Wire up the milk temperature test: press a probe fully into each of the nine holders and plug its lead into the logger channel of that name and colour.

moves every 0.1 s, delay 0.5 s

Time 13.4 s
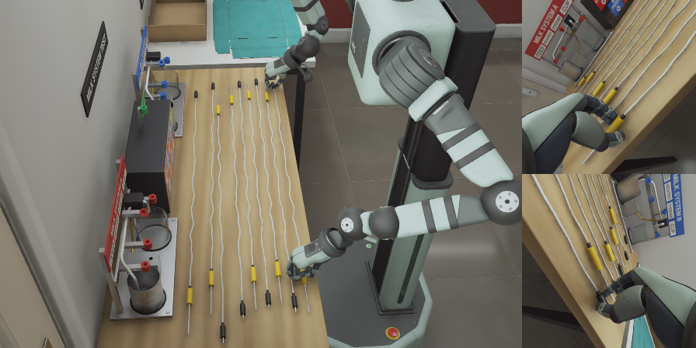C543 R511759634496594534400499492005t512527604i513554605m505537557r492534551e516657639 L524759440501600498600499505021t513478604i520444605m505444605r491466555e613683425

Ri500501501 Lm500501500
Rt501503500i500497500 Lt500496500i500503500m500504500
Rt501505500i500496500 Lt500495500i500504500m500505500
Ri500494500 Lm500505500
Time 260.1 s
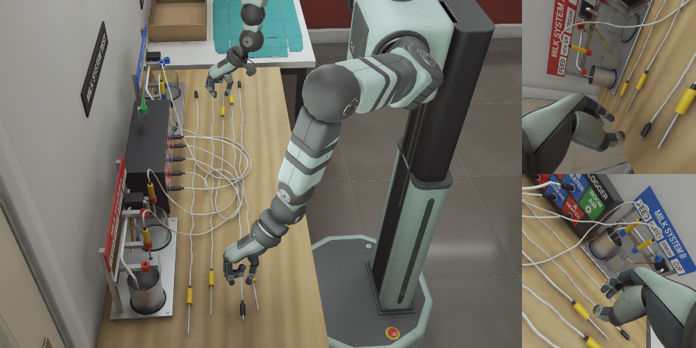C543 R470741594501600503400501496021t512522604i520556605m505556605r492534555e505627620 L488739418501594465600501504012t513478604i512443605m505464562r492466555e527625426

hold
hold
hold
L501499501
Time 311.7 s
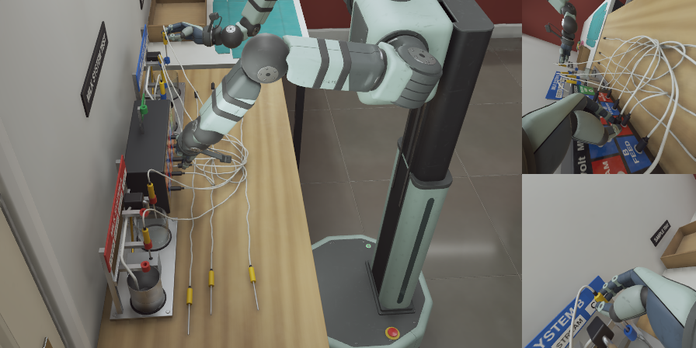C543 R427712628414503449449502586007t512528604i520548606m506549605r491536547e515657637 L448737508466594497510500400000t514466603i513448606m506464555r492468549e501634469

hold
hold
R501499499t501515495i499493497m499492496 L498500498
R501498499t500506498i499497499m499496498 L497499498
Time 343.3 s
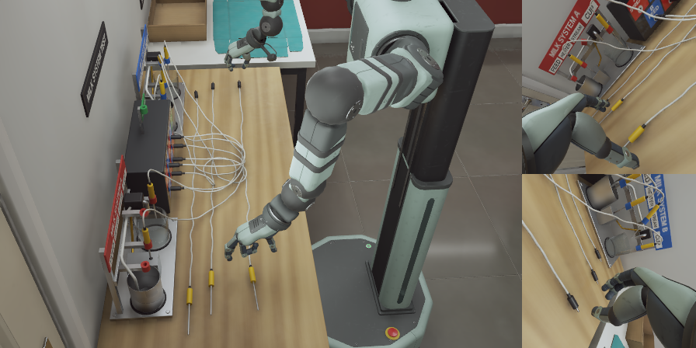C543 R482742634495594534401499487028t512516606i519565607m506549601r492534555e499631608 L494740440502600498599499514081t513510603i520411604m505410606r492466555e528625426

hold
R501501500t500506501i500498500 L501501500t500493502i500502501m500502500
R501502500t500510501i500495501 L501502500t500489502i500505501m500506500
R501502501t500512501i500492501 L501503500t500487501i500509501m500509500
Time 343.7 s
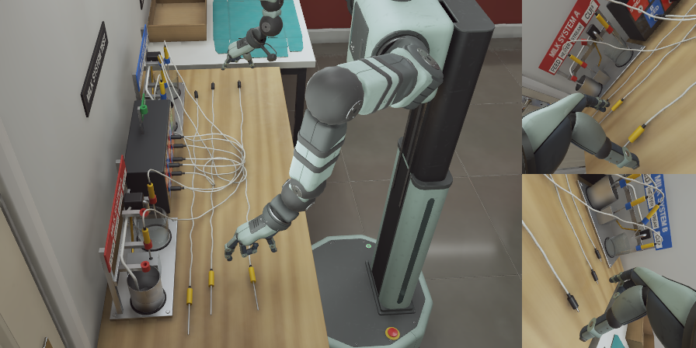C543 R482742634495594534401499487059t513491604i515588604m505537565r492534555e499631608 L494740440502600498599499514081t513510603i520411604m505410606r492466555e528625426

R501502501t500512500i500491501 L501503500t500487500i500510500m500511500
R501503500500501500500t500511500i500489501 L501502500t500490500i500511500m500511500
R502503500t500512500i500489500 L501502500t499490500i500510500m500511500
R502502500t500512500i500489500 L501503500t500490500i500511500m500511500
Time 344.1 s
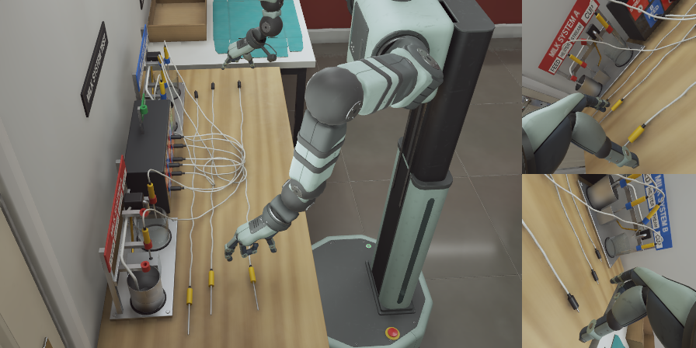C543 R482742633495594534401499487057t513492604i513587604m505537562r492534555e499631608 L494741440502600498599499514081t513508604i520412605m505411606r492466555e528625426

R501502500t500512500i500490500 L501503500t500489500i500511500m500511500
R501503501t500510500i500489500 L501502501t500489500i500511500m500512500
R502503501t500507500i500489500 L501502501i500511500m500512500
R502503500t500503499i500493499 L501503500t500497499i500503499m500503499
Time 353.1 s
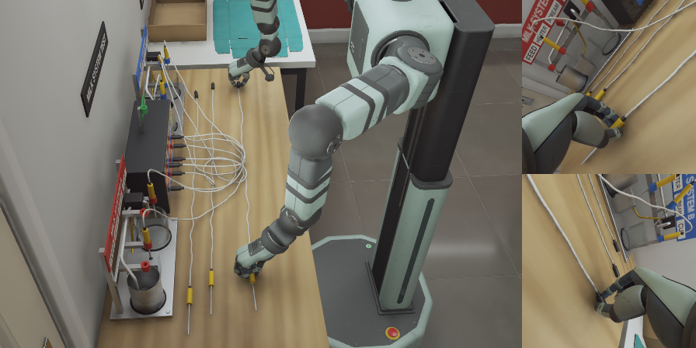C543 R482759634497594534400499493003t512527605i513549606m505536562r492534555e497646611 L493759439502600497599499514008t513472604i520452606m506451605r491464547e521643426

Rt502518493i503481492m500500497
Rm500500497r500500498
Rr500500498
hold
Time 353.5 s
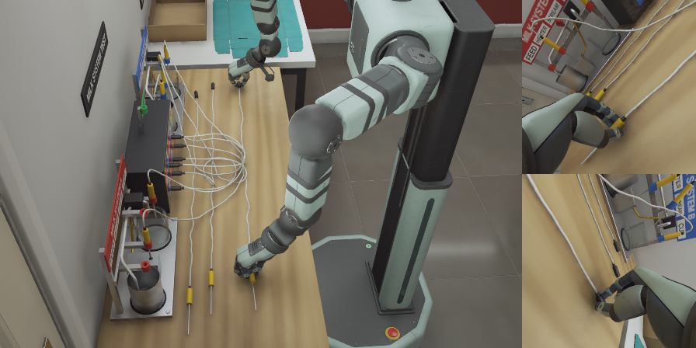C543 R482759634497594534400500493001t512528604i514547605m505536561r492534554e497646611 L493759439502600497599499514008t513472604i520452606m506451605r491464547e521643426

Rt503518493m500500498r500498498
hold
hold
hold
hold
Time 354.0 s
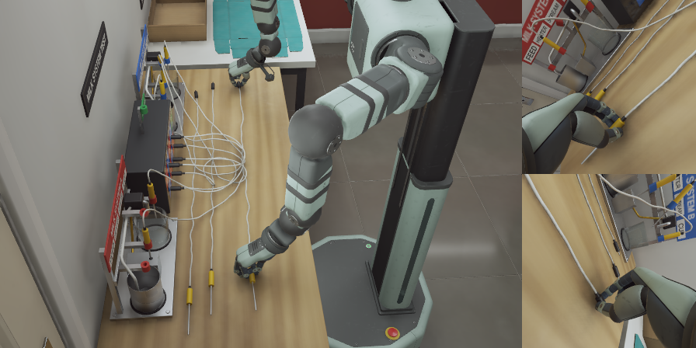C543 R482759634497594534400500493000t512529604i514547606m506537557r492534551e497646611 L493759439502600497599499514008t513472604i520452606m506451605r491464547e521643426

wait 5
R501489499500498501500 L501487502502498502500
R501476497500496500500 L501471504505495503500
R501464495500494500500 L500457504507492505500e523467488
R501458491500493500500 L500451504509490507500
R500459483498491501500 L498455502510488508500
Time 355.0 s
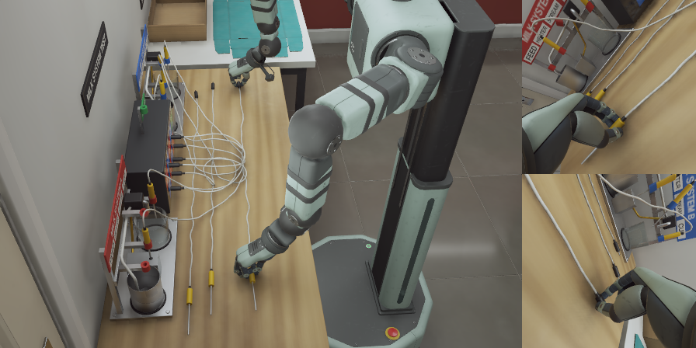C543 R482759634497594534400500493000t512529604i514547606m506537555r492532549e497646611 L493759439502600497599499514008t513472604i520452606m506451605r491464547e521643426

R499464475497491502500 L495465499511487508500
R497474467495491502500 L492474497512487508500
R496482461494491502500 L490479496512487508500
R495487458494491502500 L491481496511487508500
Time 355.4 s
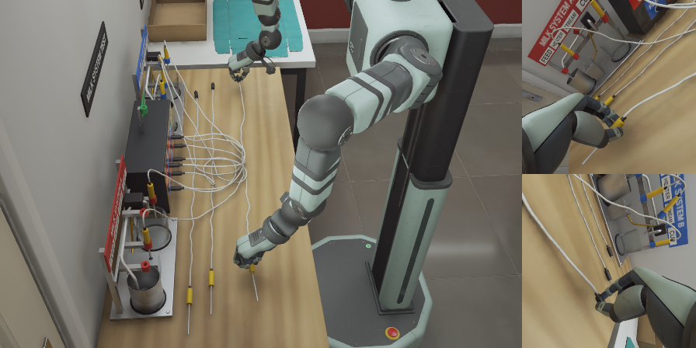C543 R482751632495594534401500487000t512529604i514547606m506537555r492532549e497639608 L493748441498600504598502520008t513471604i521452606m506451605r491464547e527635422

R495488457494491502500 L492481496511487508500
R496488457493491502500 L492482496511487508500
R497488458493491502500 L492481497511487508500
R496488458493491503500 L492481497511487508500
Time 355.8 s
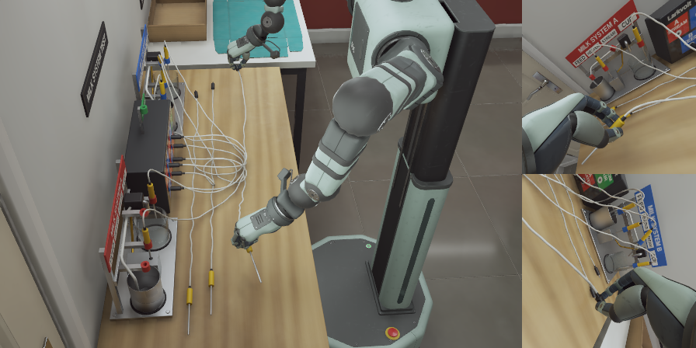C543 R481735622489595529403497475000t512529604i514547606m506537555r492532549e499626604 L490732442483597518592508539008t513471604i521452606m506451605r491464547e538625418

R496488458494491503500 L492481497511487508500
R496488458494491502500 L491482497511487508500
R495488458494491502500 L491482497511487508500
R495489458494491502500 L492482497511487508500t504481493m499510495
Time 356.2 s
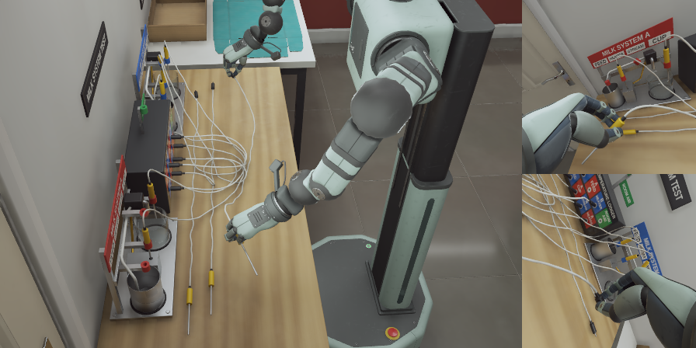C543 R478730603483597518408491463000t512529604i514547606m506537555r492532549e500621599 L485724440468590529581510558008t513471604i521452606m506451605r491464547e545623415

R495490457494490502500 L492482498511487509500
R496492457497488502500e501497472 L491484499512488509500
R497495457500486503500e502498466 L489485499512488508500
R497499459502486503500 L488487499511487508500
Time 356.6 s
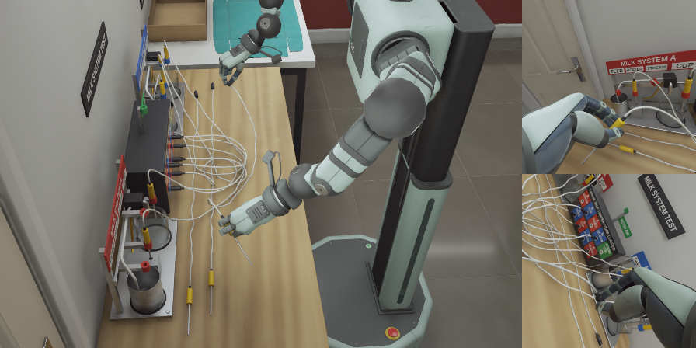C543 R476725584478597507414484452000t512529604i514547606m506537555r492532549e501617593 L481716439451580536567508574008t513471604i521452606m506451605r491464547e549623414

R497501461504485503500 L488488500511487508500
R497501463505485502500e506499472 L488488501511487508500e496507498
R498502464505485502500e505498484 L488488501511487508500
R498502464504486503500e502499495 L488489501512487508500
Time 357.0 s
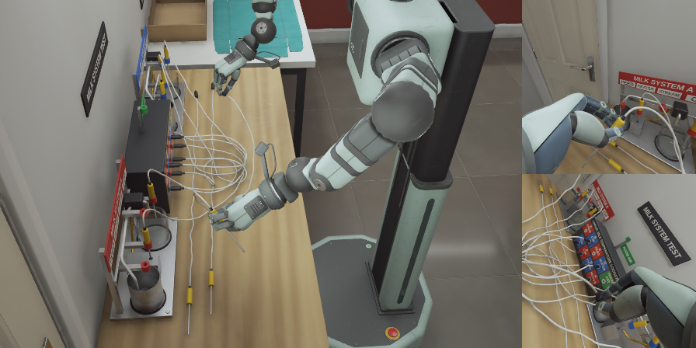C543 R473721565475597496423478440000t512529604i514547606m506537555r492532549e502614583 L476708438435566538551501586007t514472604i521451606m506452605r491464547e552623413

R498502464504486503500e500500499 L488490502512487508500
R497501464505485503500e499502500 L487489502511487508500t501482493m499509496
R497502464505485502500e498504498 L487489501511487507500e483515502
R498502464505485502500e498506494 L487489501512487507500
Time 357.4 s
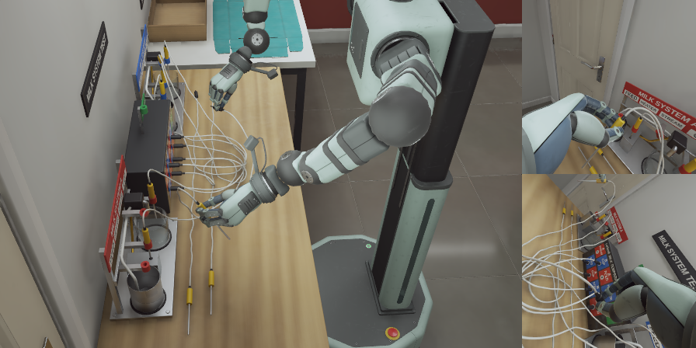C543 R472721547473596495439479424000t512529604i514547606m506537555r492532549e504614569 L470703437421551533534491594007t514472604i521451606m506452605r491464547e551625412

R498502463505485503500e497508494 L486488501512487508500
R496504463505485503500e494513496 L486488501512486509500
R494507465505485502500e493518493 L486488502512486509500
R490514467505486502500e490527491 L482492503511486508500
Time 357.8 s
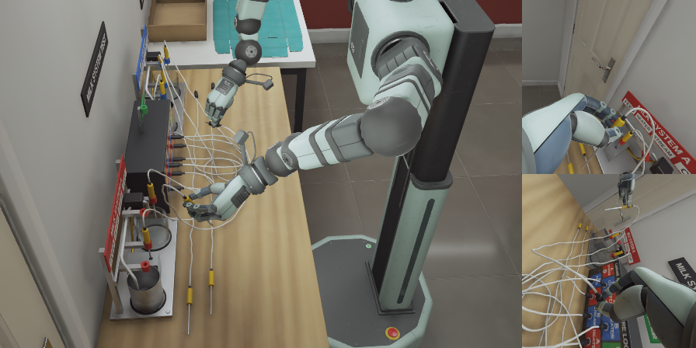C543 R470722531469595496458482411000t512529604i514547606m506537555r492532549e504614568 L463698437410536524517478596007t514472604i521451606m506452605r491464547e547630412

R488521468506487501500e488534491 L477497502511487508500e468500526
R487523474505489501500e489536492 L474503501510488507500e473498525
R488521480504491501500e492534494 L474506499509490506500e478502520
R492516487503494501500e494528496 L480506500506493505500
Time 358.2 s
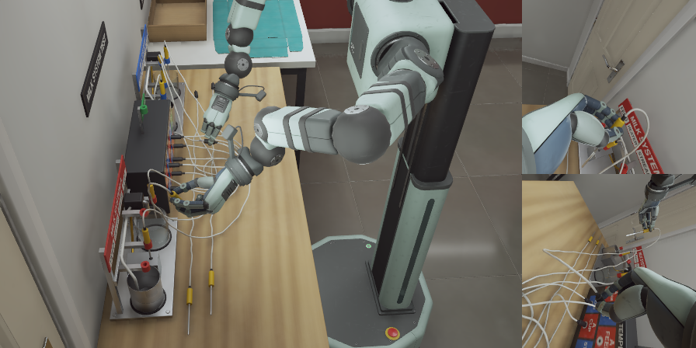C543 R468724514467594496480489403000t512529604i514547606m506537555r492532549e503617566 L457693436403522511502463593007t514471604i521451606m505452605r491464547e536636416

R496510492502497500500e497519497 L487504501504495503500
R499504497e498511499 L495501502
R500500500500499501500 L499500502
L501499501
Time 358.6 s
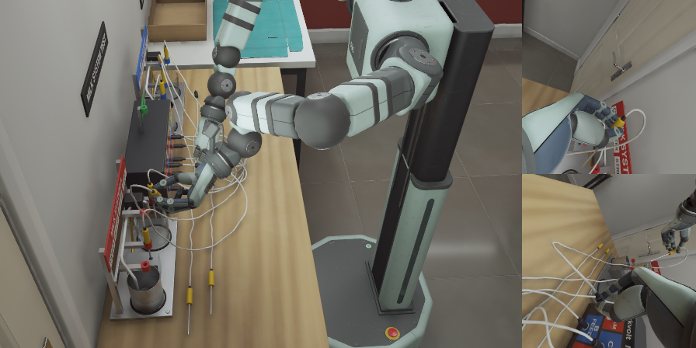C543 R463732500466594497500496400000t512529604i514547606m506537555r492532549e499630562 L447691436401510495491448585007t514472604i521451606m505452605r491464547e523636426

R501499501
hold
hold
hold
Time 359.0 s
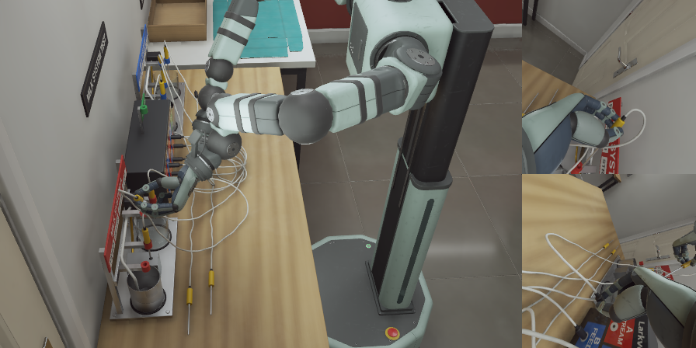C543 R460737496466594498506500400000t512529604i514547606m506537555r492532549e497637561 L440693435401506488486442580007t514471604i521451606m505452605r491464547e518638430

hold
R501499502 L502498503
hold
R501499502
L502499502
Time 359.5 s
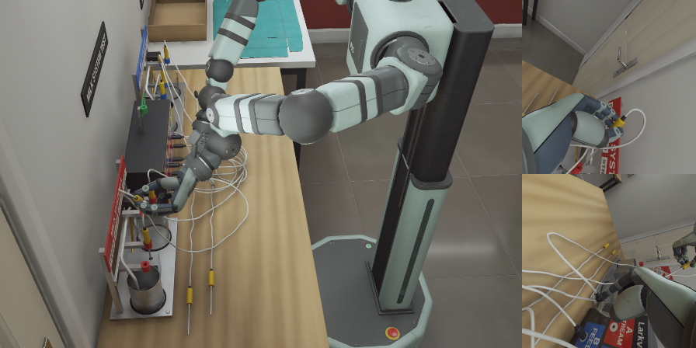C543 R460737496466594498507500400000t512529604i514547606m506537555r492532549e497638561 L440694435401506488487442580007t514471604i521451606m505452605r491464547e518638430

hold
hold
R490500499500503499500 L498507503498500500500
R479501497500505499500 L495515504497500500500
R479501497500504500500 L495515504497500500500
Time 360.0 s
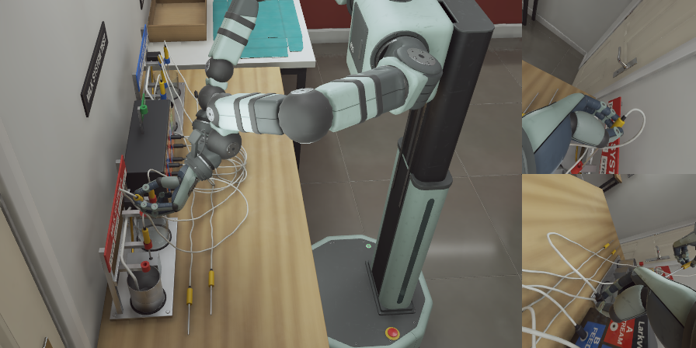C543 R460737496466594498507500400000t512529604i514547606m506537555r492532549e497637561 L440693435401506488487442580007t514471604i521451606m505452605r491464547e518638431

R486501498 L497510503
R492499500 L499507503
R494498501 L500506504
R496498501 L501504504
R497500501 L501503504
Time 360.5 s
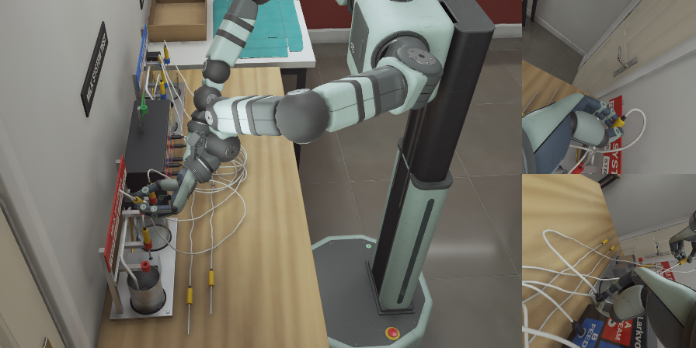C543 R455738495466594499503500400000t512529604i514547606m506537555r492532549e497640560 L439697436401506488487443581007t514471604i521451606m505452605r491464547e516640433

Lt500482493m499508496
hold
R500498501
hold
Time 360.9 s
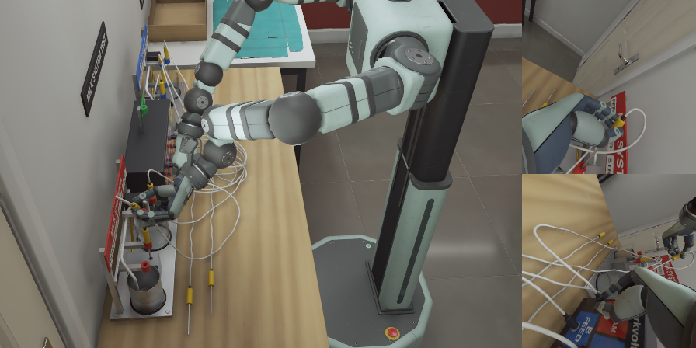C543 R450738495466594500502500400000t512529604i514547606m506537555r492532549e497643559 L437701437401505488487445582007t514472604i521451606m505452605r491464547e514643435

hold
R498499502 L501505506
R496498503 L501511510
R495498504 L501513512
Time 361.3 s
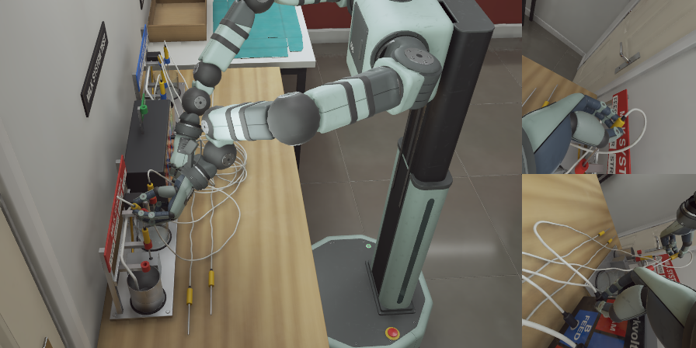C543 R449738495466594500502500400000t513529604i514547606m506537555r492532549e497644559 L437702437401505488487445582007t513471604i521451606m505452605r491464547e513643435

R494498504 L500512511
R494499503 L500509509
R495500502 L501506506t502481493i497512496m500510496
hold
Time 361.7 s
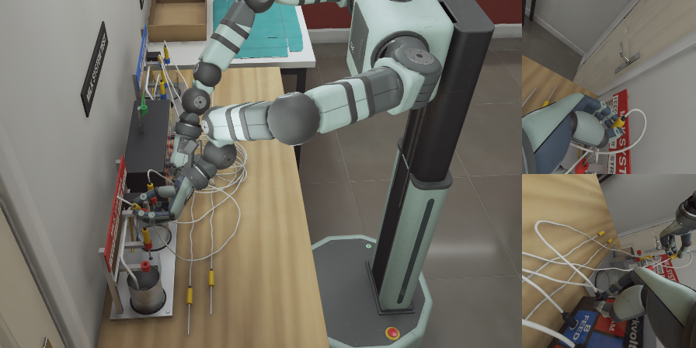C543 R449738494466594500502500400000t513529604i514547606m506537555r492532549e497644559 L437703438401505488487445582007t513471604i521451606m505452605r491464547e513644436

R496500501
hold
hold
hold
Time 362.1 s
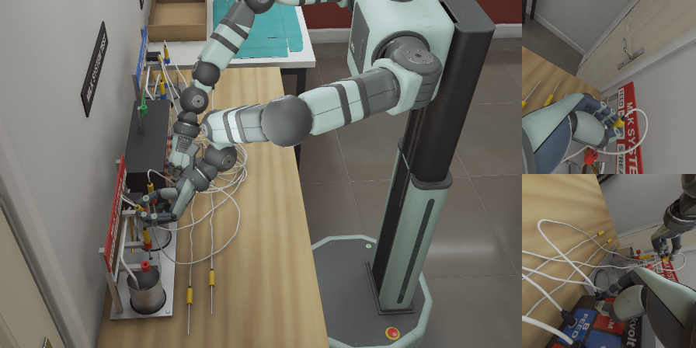C543 R448738495467594499502500400000t514529604i514547606m506537555r492532549e497645559 L437707442401505487487445582007t513471604i521451606m505452605r491464547e510648440

hold
R495499503 L501499501t501482494i498510496m499508496
R494499504 L501497500t500491497i499503498m500502498r500502503
Lt499501499i500496499m500495499r500500505
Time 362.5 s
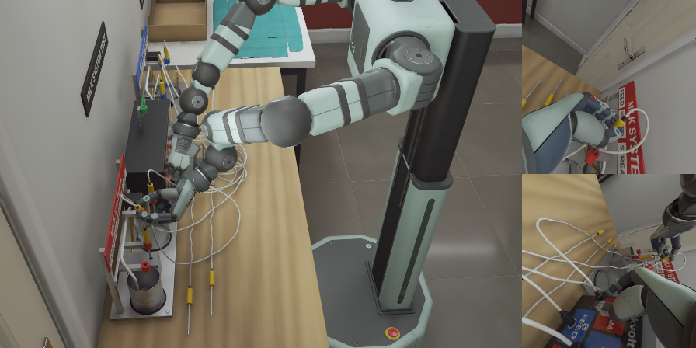C543 R448738494467594499502500400000t515529604i514546606m506537555r492532549e497645559 L437708442401505487487445582007t514472604i520452606m505452606r491464547e510649440

R495499502 Lt500504500i500493499m501493500r500503506
Lt500505500i500493499m500493500r500502506
L500499500i500495500m500493501r500501504
L500498499t500502500i500498500r500500502
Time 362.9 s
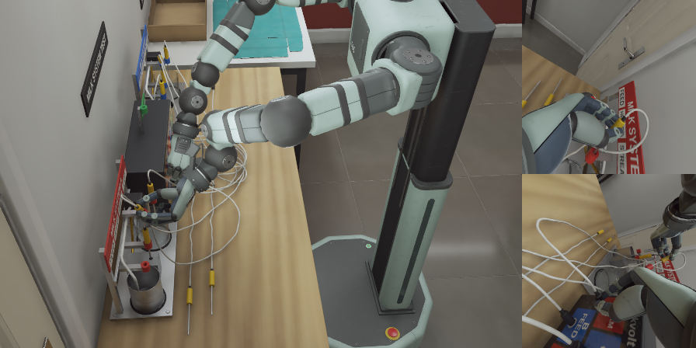C543 R447738494467594499502500400000t515529604i514546606m506537555r492532549e497646559 L437708442401505488487445582008t513472605i520452606m505452606r491464547e510648440

L500496499m500495500
L500495499i500501500m500498500
L499496499m500501500
Lm500503500
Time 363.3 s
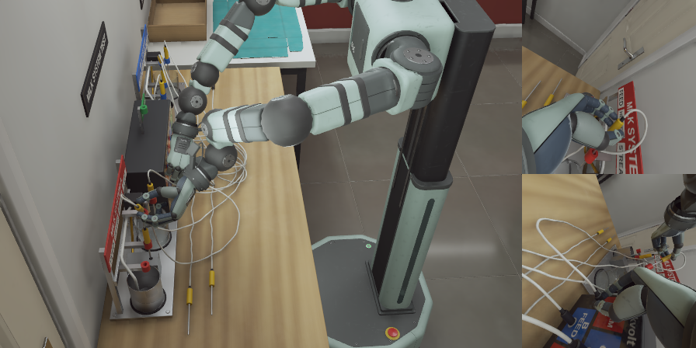C543 R447738495467594499502500400000t515528604i514546606m506537555r492532549e497646559 L437707442401505488487445582017t512476604i520445605m505447605r491467554e510648440

L500498501
Lt500499500
hold
L501500501
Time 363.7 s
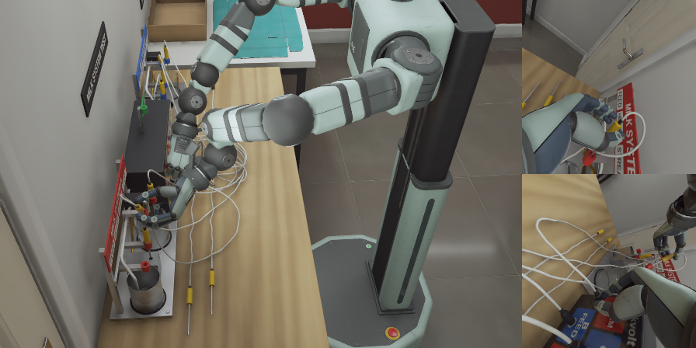C543 R447738494467594499502500400000t515528604i514546605m506537555r492532549e497646559 L437706441401505488487445582021t512477604i520445605m505442605r491466555e511647439

hold
L500501501
hold
L500501501
L500500501
hold
